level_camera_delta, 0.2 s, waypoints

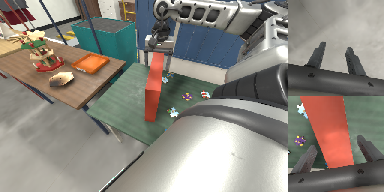R 62 267 408, 0 100 0, -98 0 18, 88. L -544 200 -49, 0 100 0, 31 0 -95, 44. Base. Head -40 51. Camera 546, 0 78 63, 100 0 0

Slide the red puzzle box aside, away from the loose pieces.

R500534500500500500500 E501500
